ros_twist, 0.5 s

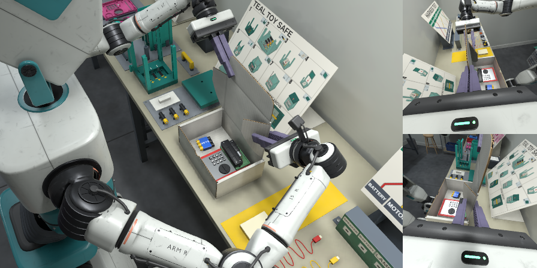R 534 -178 958, 2 82 -58, 100 -3 0, 20. L 552 -3 1048, -2 -82 -57, -100 3 0, 2. Base. Camera 57 -634 1770, 33 53 -78, 85 -52 1

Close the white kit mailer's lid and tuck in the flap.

right_twist: {linear: {x: 0.028, y: 0.021, z: -0.001}, angular: {x: 0.00, y: 0.00, z: 0.00}}
right_gripper: {position: 0.007}
left_twist: {linear: {x: 0.000, y: 0.000, z: 0.000}, angular: {x: 0.00, y: 0.00, z: 0.00}}
left_gripper: {position: 0.000}
cmd_vel: {linear: {x: 0.000, y: 0.000}, angular: {z: 0.000}}
